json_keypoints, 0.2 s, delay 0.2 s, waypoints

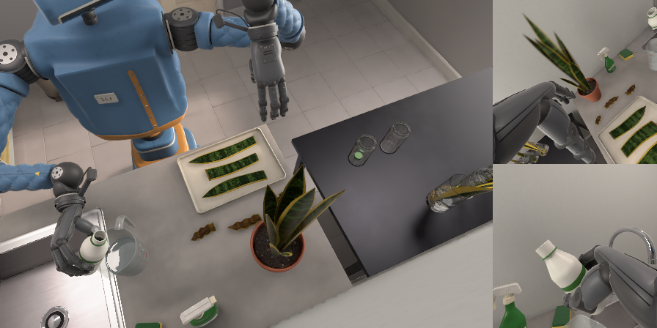R 664 -88 403, 73 45 -51, 68 -56 48, 38, tips 17 17 123, 26 69 124, 6 73 124, -15 76 121. L 424 384 543, 0 0 -100, -100 0 0, 96, tips 17 13 122, 29 -106 123, 6 -107 125, -18 -107 121. Camera 893 224 1134, -45 11 -89, 27 96 -1
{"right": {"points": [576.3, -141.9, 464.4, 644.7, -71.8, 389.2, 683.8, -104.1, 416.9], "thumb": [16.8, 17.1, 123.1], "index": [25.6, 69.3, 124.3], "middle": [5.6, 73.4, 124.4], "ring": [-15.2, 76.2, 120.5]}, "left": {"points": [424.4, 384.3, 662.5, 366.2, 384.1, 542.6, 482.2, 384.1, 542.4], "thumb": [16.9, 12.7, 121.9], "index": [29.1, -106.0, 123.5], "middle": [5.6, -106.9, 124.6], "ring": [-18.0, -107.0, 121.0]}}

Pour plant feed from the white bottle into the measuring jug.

{"right": {"points": [573.2, -161.7, 463.3, 647.3, -106.2, 384.0, 676.6, -126.9, 408.8], "thumb": [19.6, 45.5, 116.2], "index": [24.6, 54.0, 120.4], "middle": [5.6, 64.2, 122.1], "ring": [-15.3, 73.0, 120.1]}, "left": {"points": [424.2, 384.0, 662.4, 366.2, 383.9, 542.4, 482.2, 383.9, 542.4]}}
